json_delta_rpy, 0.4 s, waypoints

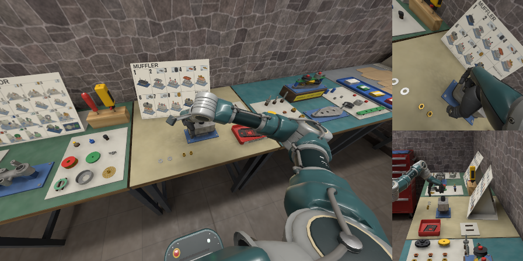R 513 -96 106, -1 1 -100, 98 20 -1, 39, tips 15 5 123, 16 75 107, 6 43 74, -10 40 66, -22 39 60. Base. Head -16 49. Camera 128 -26 547, 63 -18 -75, -28 -96 0

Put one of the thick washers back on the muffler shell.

{"arm": {"position": {"x": -44.6, "y": 78.6, "z": -44.2}, "rotation": {"roll": -0.2, "pitch": -0.5, "yaw": 12.1}, "grip": 0.26, "thumb": {"thumb_x": 0.2, "thumb_y": 12.4, "thumb_z": -12.6}, "index": {"index_x": 0.0, "index_y": -2.0, "index_z": 0.0}, "middle": {"middle_x": 0.0, "middle_y": 0.0, "middle_z": -0.1}, "ring": {"ring_x": -0.1, "ring_y": 0.0, "ring_z": -0.3}, "little": {"little_x": 0.9, "little_y": 0.0, "little_z": -0.4}}, "head": {"pan": 0.1, "tilt": 0.0}}
